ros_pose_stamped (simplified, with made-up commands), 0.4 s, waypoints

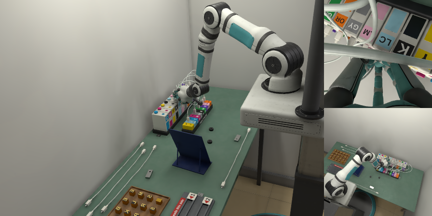R 664 -281 950, 77 -38 -52, 58 75 31, 6, tips 0 -8 146, -1 2 137, 4 11 149, -7 12 145, -12 -4 145. Base. Camera -82 1171 1775, 45 -76 -48, -88 -46 -10
pose: {position: {x: 0.6640, y: -0.2814, z: 0.9501}, orientation: {x: 0.353, y: 0.796, z: -0.023, w: 0.492}}
gripper: {position: 0.0059}
thumb: {thumb_x: 0.0000, thumb_y: -0.0079, thumb_z: 0.1463}
index: {index_x: -0.0009, index_y: 0.0022, index_z: 0.1367}
middle: {middle_x: 0.0041, middle_y: 0.0106, middle_z: 0.1487}
ring: {ring_x: -0.0069, ring_y: 0.0117, ring_z: 0.1452}
little: {little_x: -0.0121, little_y: -0.0036, little_z: 0.1448}
base: {forward: 0.0000, left: 0.0000, turn_left: 0.000}

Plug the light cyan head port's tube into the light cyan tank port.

pose: {position: {x: 0.6710, y: -0.2855, z: 0.9557}, orientation: {x: 0.360, y: 0.809, z: -0.020, w: 0.465}}
gripper: {position: 0.0000}
thumb: {thumb_x: 0.0000, thumb_y: -0.0021, thumb_z: 0.1404}
index: {index_x: 0.0029, index_y: -0.0011, index_z: 0.1393}
middle: {middle_x: -0.0023, middle_y: -0.0034, middle_z: 0.1365}
ring: {ring_x: -0.0010, ring_y: 0.0017, ring_z: 0.1379}
little: {little_x: -0.0016, little_y: -0.0005, little_z: 0.1377}
